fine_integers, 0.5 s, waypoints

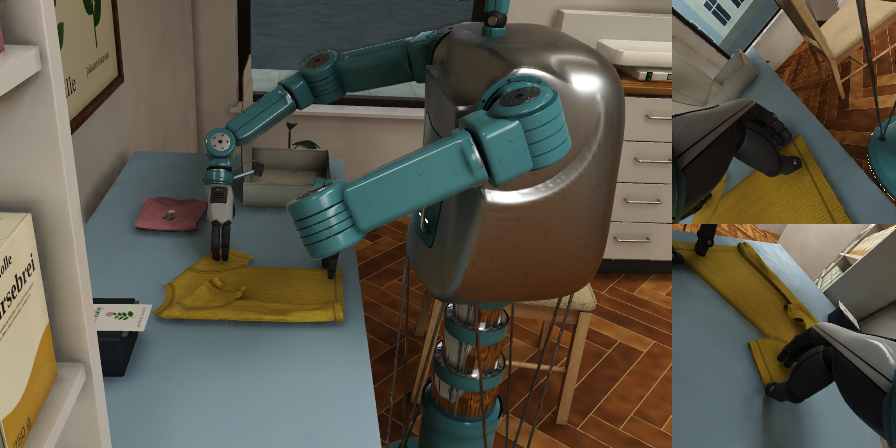R 515 -172 16, 0 1 -100, 1 100 1, 37, tips 15 21 124, 21 73 125, 4 73 125. L 288 -105 15, 0 4 -100, 1 100 4, 30, tips 15 -24 125, 21 -68 125, 4 -70 125. Base. Camera 372 1104 710, -7 -90 -44, -100 5 5
51526,-17196,1622,228,31403,83,3742,1495,2065,12443,2090,7313,12547,407,7302,12521,28783,-10470,1542,191,31371,683,3023,1491,-2393,12491,2100,-6823,12521,404,-7010,12512,0,0,0

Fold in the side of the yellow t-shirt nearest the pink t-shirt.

51518,-16577,1443,239,31396,51,555,1751,4823,11677,2039,5573,12089,409,6386,12271,28818,-9720,1139,185,31359,788,1120,1653,-4222,12003,2101,-5853,12277,406,-6459,12364,-1,4,0
